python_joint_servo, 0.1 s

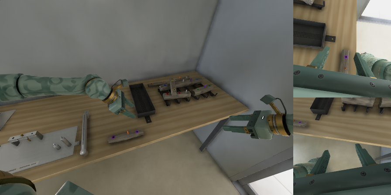R joints 105 64 -114 107 -77 38 -43, 521 -216 193, 34 61 -71, 87 -49 0, 66. L joints 100 70 -107 121 -103 47 -23, 458 218 177, 31 -52 -80, -86 -51 0, 64. Torso joints 333. Base. Head 20 41. Camera 147 29 577, 71 25 -66, 34 -94 0
right.servo_j([1.839, 1.110, -1.984, 1.866, -1.350, 0.658, -0.754])
right.gripper.move(0.066)
left.servo_j([1.740, 1.228, -1.866, 2.119, -1.792, 0.820, -0.406])
left.gripper.move(0.064)
torso.move(0.333)
base.move(0.000, 0.000, 0.000)
head.move(0.345, 0.723)

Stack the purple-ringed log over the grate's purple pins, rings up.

right.servo_j([1.835, 1.107, -1.982, 1.858, -1.343, 0.660, -0.762])
left.servo_j([1.738, 1.222, -1.866, 2.113, -1.791, 0.820, -0.406])
base.move(-0.040, 0.017, 0.034)
head.move(0.342, 0.723)
